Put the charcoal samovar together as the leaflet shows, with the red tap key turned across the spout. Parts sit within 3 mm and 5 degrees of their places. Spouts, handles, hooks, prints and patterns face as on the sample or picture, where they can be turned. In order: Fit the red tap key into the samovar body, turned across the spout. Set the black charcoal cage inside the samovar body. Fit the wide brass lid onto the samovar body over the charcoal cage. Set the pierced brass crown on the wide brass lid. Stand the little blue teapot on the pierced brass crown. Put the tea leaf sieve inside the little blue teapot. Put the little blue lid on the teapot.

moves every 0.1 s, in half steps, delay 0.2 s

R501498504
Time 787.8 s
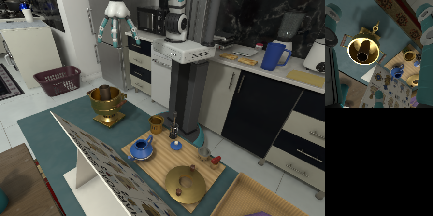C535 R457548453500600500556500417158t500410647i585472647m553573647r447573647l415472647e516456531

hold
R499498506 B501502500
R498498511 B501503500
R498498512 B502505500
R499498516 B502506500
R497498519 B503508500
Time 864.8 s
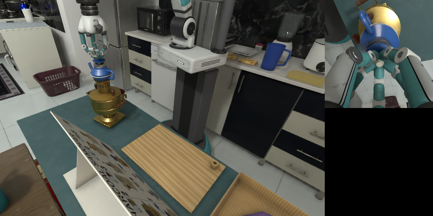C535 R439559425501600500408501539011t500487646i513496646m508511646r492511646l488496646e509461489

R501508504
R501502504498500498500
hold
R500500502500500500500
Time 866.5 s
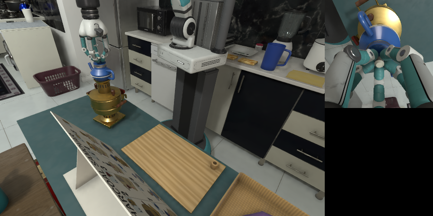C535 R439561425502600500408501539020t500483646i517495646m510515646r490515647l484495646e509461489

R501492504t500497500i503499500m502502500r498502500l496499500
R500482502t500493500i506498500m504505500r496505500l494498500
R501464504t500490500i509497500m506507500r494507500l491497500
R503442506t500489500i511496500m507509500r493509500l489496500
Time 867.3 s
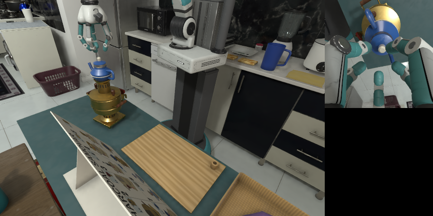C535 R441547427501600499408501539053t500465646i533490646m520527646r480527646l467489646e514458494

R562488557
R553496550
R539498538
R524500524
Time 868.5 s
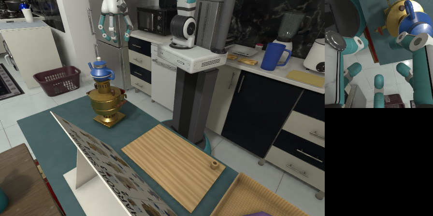C535 R458543441501600500408501539064t500460646i537488646m523532646r477532646l463488646e530454507

hold
hold
hold
hold
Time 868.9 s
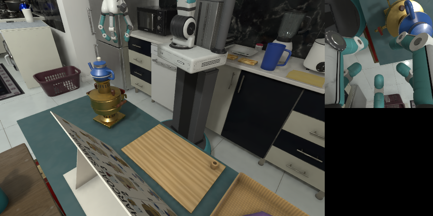C535 R458543441501600500408501539064t500460646i537488646m523532646r477532646l463488646e530454507

done
